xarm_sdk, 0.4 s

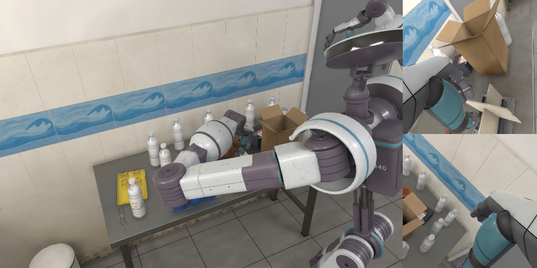R 400 -567 1390, 0 -1 -100, 100 0 0, 119, tips 21 -14 152, 30 130 154, 6 130 155. L 524 -12 1015, 6 2 -100, -35 94 0, 31, tips 21 -32 153, 30 -83 155, 6 -83 154. Base. Camera -295 951 1942, 64 -54 -55, -67 -74 -5
right.set_servo_cartesian([399.6, -566.7, 1389.5, 179.9, 0.3, 90.0])
right.set_gripper_position(850)
right.move_thumb(21.3, -13.6, 151.9)
right.move_index(30.0, 129.6, 153.6)
right.move_middle(5.7, 130.3, 154.5)
left.set_servo_cartesian([524.2, -12.2, 1014.9, -179.7, 3.4, -159.7])
left.set_gripper_position(218)
left.move_thumb(21.1, -32.2, 152.9)
left.move_index(29.9, -83.1, 154.8)
left.move_middle(6.0, -83.1, 154.3)
base.move(0.0, 0.0, 0.0)

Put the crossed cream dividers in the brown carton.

right.set_servo_cartesian([399.6, -567.3, 1389.6, 180.0, 0.3, 90.0])
left.set_servo_cartesian([529.7, -0.2, 1013.8, -179.0, 8.0, -125.7])
left.set_gripper_position(221)
left.move_thumb(21.2, -31.8, 152.9)
left.move_index(29.9, -83.2, 154.8)
left.move_middle(6.0, -83.2, 154.3)
